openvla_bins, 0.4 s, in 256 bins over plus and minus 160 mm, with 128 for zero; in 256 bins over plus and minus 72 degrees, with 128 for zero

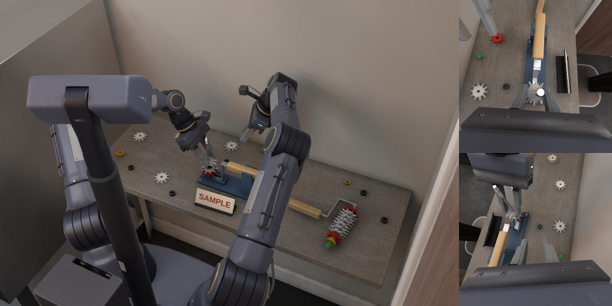R 50 -60 1555, -45 58 68, 17 -69 70, 31. L -66 16 1563, 49 77 41, -46 63 -63, 31. Base. Camera 1192, -4 -72 -69

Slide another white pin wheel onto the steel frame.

128 128 128 128 128 128 71 129 133 133 128 127 129 102 128 128 128
